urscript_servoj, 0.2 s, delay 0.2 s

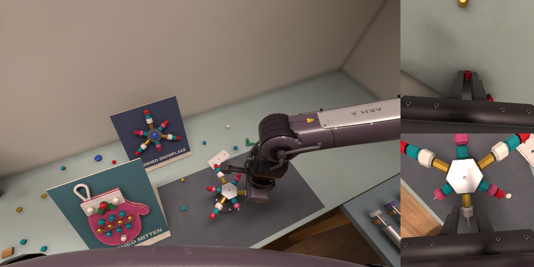R joints 96 38 -122 125 -64 -12 -93, 332 -140 912, 0 0 -100, 100 -8 0, 29. L joints 59 61 -123 22 -41 44 134, 337 736 814, 0 0 -100, -85 53 0, 13. Torso joints 808. Base. Head 2 54. Camera 128 5 1509, 58 1 -81, 3 -100 0
servoj([1.6721, 0.6664, -2.1278, 2.1777, -1.1122, -0.2104, -1.6223]) # right
rq_move(188) # right
servoj([1.0371, 1.0704, -2.1491, 0.3795, -0.7131, 0.7681, 2.3459]) # left
rq_move(224) # left
set_torso([0.808])
set_base([0.000, 0.000, 0.0000])
set_head([0.0276, 0.9492])

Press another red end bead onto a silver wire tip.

servoj([1.0362, 1.0700, -2.1490, 0.3788, -0.7123, 0.7688, 2.3466]) # left
rq_move(254) # left
set_base([0.000, 0.000, 0.0002])
